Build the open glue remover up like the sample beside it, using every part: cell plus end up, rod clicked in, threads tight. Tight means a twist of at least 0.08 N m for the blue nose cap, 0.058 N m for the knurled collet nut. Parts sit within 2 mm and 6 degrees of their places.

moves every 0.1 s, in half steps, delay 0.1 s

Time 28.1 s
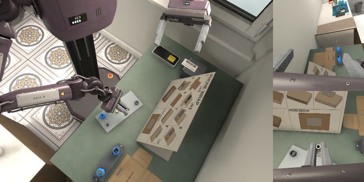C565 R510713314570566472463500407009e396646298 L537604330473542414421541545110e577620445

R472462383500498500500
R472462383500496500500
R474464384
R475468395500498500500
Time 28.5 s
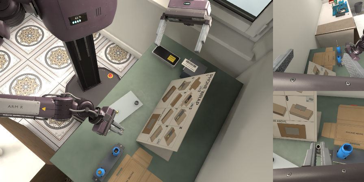C565 R505705288571566474466500406009e384634296 L538604330473542414421541545110e577620445

R479476412500498500500
R487502447
R495522478
R497522497
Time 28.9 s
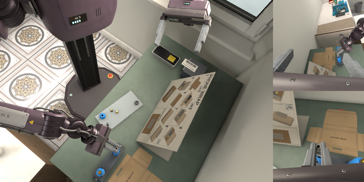C565 R501703272571566475467500406009e381629296 L537604330473542414421541545110e577620445

hold
hold
hold
R500500502500502500500
R500502502500504500500
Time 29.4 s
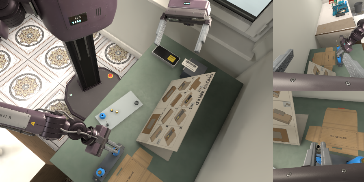C565 R501705272571566475467500406009e381630296 L537604330473542414421541545110e577620445

R499504504500506500500
R497506503
R498508501
R498510500
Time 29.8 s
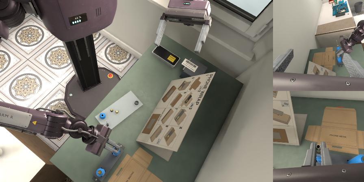C565 R501706272570566473464500407009e381631296 L538604330473542414421541545110e577620445

R500510502
R500510502
R498508501
R498508501
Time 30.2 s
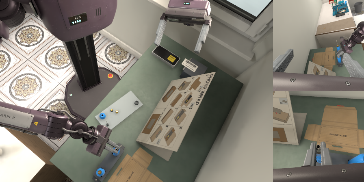C565 R501709272570566473464500407009e382632297 L537604330473542414421541545110e577620445

R498510501
R498510501
R500510502
R500508502
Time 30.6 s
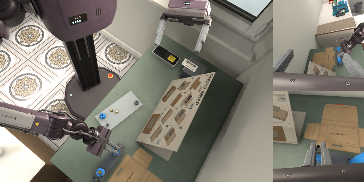C565 R501711272570566473463500407009e383633297 L537604330473542414421541545110e577620445

R498508501e509498496
R498508501
R500506502
hold
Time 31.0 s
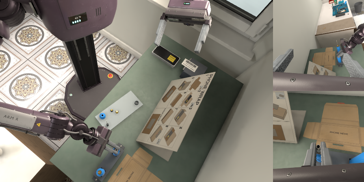C565 R501713272570566473464500407009e384633296 L537604330473542414421541545110e577620445

hold
hold
R498498500500500500517
hold
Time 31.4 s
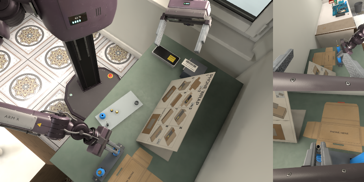C565 R501714272570566473464500407009e384633296 L537604330473542414421541545110e577620445

hold
hold
hold
hold
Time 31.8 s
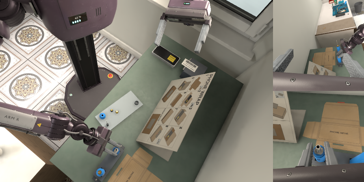C565 R501714272570566473464500407024e384633296 L537604330473542414421541545110e577620445

hold
hold
R496474507500500500519
R491456520
R474474553500506500500
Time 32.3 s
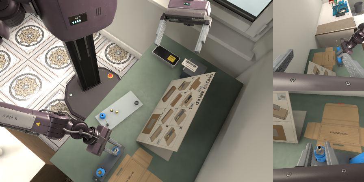C565 R501710273570566473463500407026e383632296 L538604330473542414421541545110e577620445

R459504587500512502500
R452522606501514502500
R451528609502514500500
R449530609500514500500
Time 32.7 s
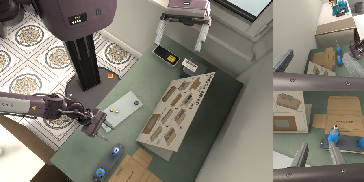C565 R492712292566567467456500410045e376633300 L537604330473542414421541545110e577620445

R452530607500512502500e496534517
R458534592500512502500
R467542572500510500500
R478554546500506500500
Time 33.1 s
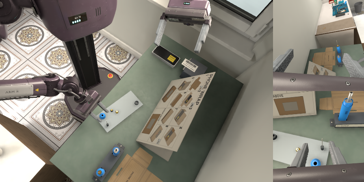C565 R483719313562568462448500415045e375640304 L537604330473542414421541545110e577620445

R491560520
R496552507
R498538501
R498520501
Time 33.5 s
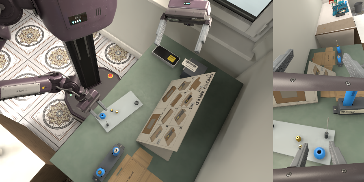C565 R481731318562568461446500416045e379649307 L538604330473542414421541545110e577620445

hold
hold
hold
R500514500
R500530500
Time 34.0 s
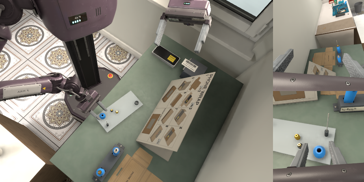C565 R481732318562568461446500416045e379650308 L537604330473542414421541545110e577620445

R500532502
R498526501
R498514501
hold
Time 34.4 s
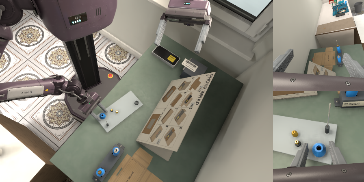C565 R481739318562568461446500416045e382653309 L538604330473542414421541545110e577620445

hold
R498500501500500500478
hold
hold
hold
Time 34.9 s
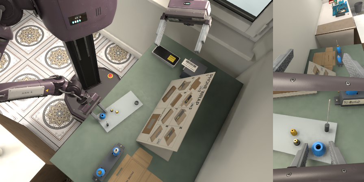C565 R481740318562568461446500416037e382653309 L538604330473542414421541545110e577620445

R500498500
hold
hold
hold
R498476501
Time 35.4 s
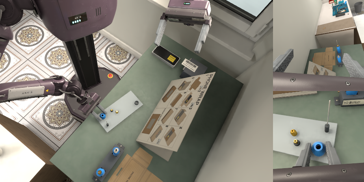C565 R481740318562568461446500416031e382653309 L538604330473542414421541545110e577620445

R498452501
R499434498
R499424489e477460486
R496426460500504500500e473448483
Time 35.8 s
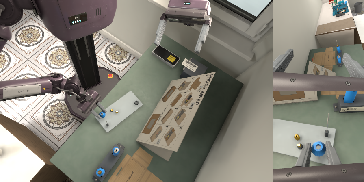C565 R481731317561568461446500416031e379649308 L538604330473542414421541545110e577620445

R495434431500510500500
R498440411500512500500
R504444404500512500500
R517450401500512500500
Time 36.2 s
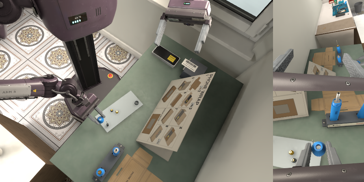C565 R481716304559568457441499419031e372637305 L538604330473542414421541545110e577620445

R535456404500512500500
R555464413502514500500
R571472425502514500500
R569482439500512500500e571516471
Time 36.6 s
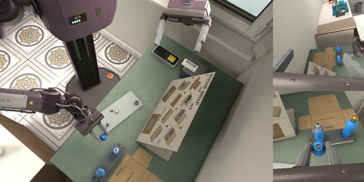C565 R488706282555568452434500425031e375633301 L537604330473542414421541545110e577620445

R557492453500508500500
R532508473500504500500
R508522492
R498518501
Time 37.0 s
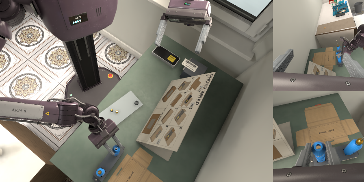C565 R501705271551569449429500430031e388636296 L538604330473542414421541545110e577620445

hold
hold
hold
hold
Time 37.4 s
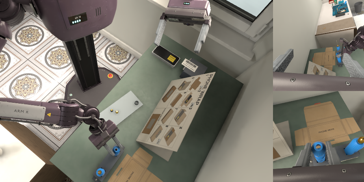C565 R501707271551568448429500430031e388637296 L537604330473542414421541545110e577620445

R498504501
R497508503
R497510503
R498510501
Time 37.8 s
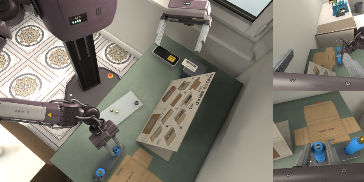C565 R501708272551569448429500429031e388638296 L538604330473542414421541545110e577620445

R500510502
R500510502
R498508501
R498508501
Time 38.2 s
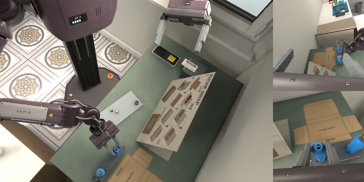C565 R501711272551569448429500429031e389639297 L538604330473542414421541545110e577620445

R498510501
R498510500
R498510500
R498510501
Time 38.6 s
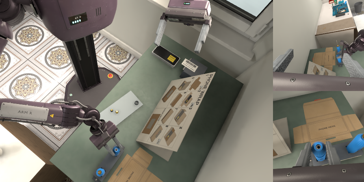C565 R501713272551569448429500429031e390639297 L537604330473542414421541545110e577620445

R498510501
R498510501
hold
hold
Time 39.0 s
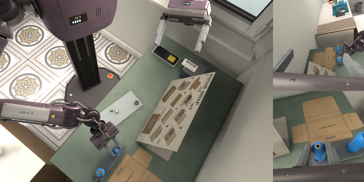C565 R501716272551569448429500430031e390640297 L538604330473542414421541545110e577620445

hold
R498500501500500500515
R498500501500500500509
hold
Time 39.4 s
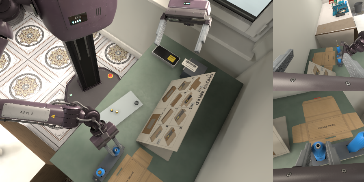C565 R501716272552568448429500429031e390640297 L538604330473542414421541545110e577620445

hold
hold
hold
R500498502500498500500
R501498502504486507500
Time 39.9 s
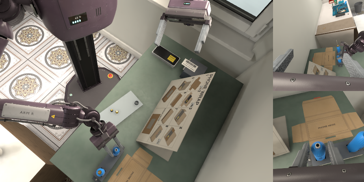C565 R500716272551569448429500429040e390640297 L538604330473542414421541545110e577620445

R500500502510472517500
R500502502515458522500
R500502502518450525500
R497502503515446529500
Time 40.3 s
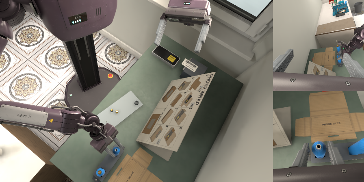C565 R501717272552577463444498417040e391637295 L537604330473542414421541545110e577620445

R497502505512444534500
R497502505507444537500
R497500503505442536500
R497500503503440538500
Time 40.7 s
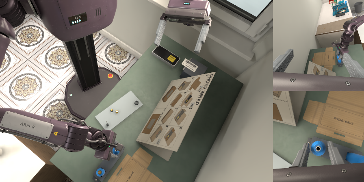C565 R501718273541591491484498401040e402631291 L537604330473542414421541545110e577620445

R495500503499438537500
R495498503493440535500
R494498500487444534500
R494498500489456526500
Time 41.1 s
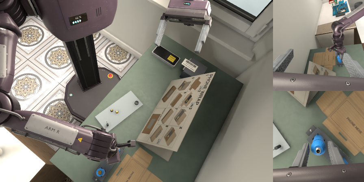C565 R500718273515599504530499405040e422625289 L538604330473542414421541545110e577620445

R496498501493470519486
R496498501498484510500
hold
R496500499
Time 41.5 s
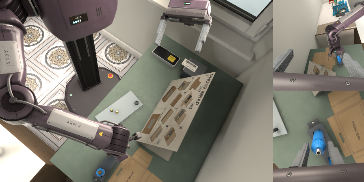C565 R500718273500600500553500415040e433622291 L538604330473542414421541545110e577620445

hold
hold
R498500501498508500500
R498500501498546500493
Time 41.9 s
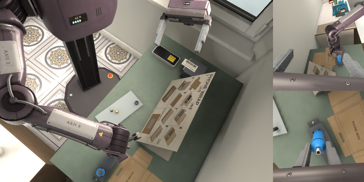C565 R500718273500600500553500415031e433622291 L537604330473542414421541545110e577620445

R498500501500588500504
R498500500500608500500
R498500501500610498500
R498500501500610498500
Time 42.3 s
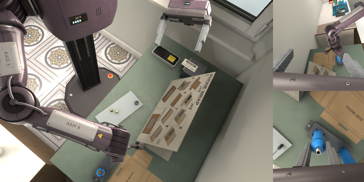C565 R500718273500600500510500401031e433625292 L538604330473542414421541545110e577620445

R498500501500610500500e505506503
R498500501500612500500
R498500501500612500500e506498501
R498500501500610500500
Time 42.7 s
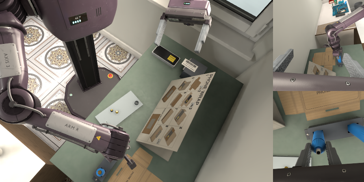C565 R500718273500600500433500426031e432628292 L538604330473542414421541545110e577620445

R498500501500610500500e506498501
R498500501500612500500
R498500501500612500500e508500502
R498500501498610500500
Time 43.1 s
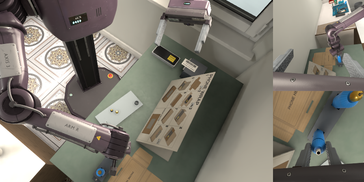C565 R500718273500600500400500501031e432628292 L538604330473542414421541545110e577620445

R498500501498610500500e504498501
R498500501500612498500
R498500500500612498500e506500501
R498500500500610500500e505498503
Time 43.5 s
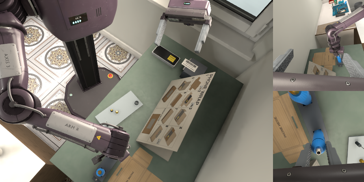C565 R500718273500600500443500582031e432628292 L538604330473542414421541545110e577620445

R498500501500610500500e508498502
R498500501500612500500e501500502
R498500501500610500500e503502503
R498500501500610500500e503500503
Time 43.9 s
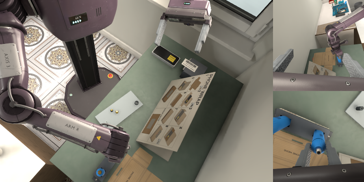C565 R500718273500600500513500599031e432628292 L538604330473542414421541545110e577620446

R498500501500612498500
R498500501500612498500e501510502
R498500501500604500514
R498500501500564500509
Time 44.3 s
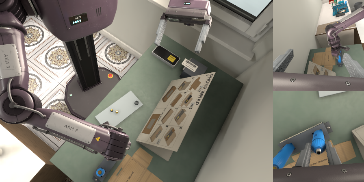C565 R500718273500600500588500547031e432629292 L538604330473542414421541545110e577620446

hold
hold
hold
hold
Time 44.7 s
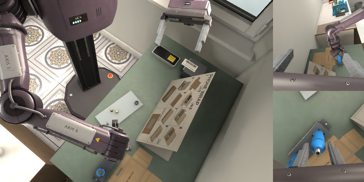C565 R500718273500600500598500521040e432630293 L538604330473542414421541545110e577620446

R496498501500492500500
R498498501500454500500
R498498501500412500500
R498498501500394500500
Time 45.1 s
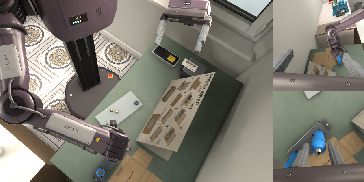C565 R500718273500600500594500535040e432630292 L538604330473542414421541545110e577620446

R498498501500390500500
R498498501500388498500e509474496
R496498501500388500500
R496498499500390500500
